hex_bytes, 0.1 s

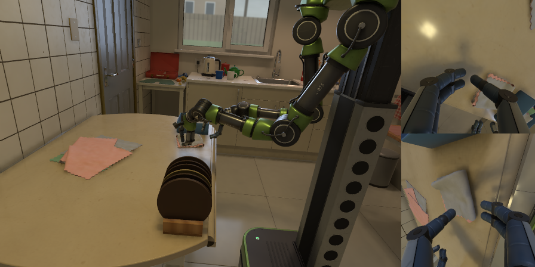R 73 499 1299, -59 81 -4, 81 59 6, 45, tips 0 -31 145, 12 31 146, -12 30 146. L -50 477 1104, -16 96 23, -55 -28 79, 8, tips 0 12 144, 12 -12 145, -12 -12 145. Base. Camera 1342, 2 36 93, 100 -6 0

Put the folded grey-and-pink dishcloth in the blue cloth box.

800800800800800800A598008008008008008008008008007CC85383A7D1803802E3A800800800800800800800800800800800800
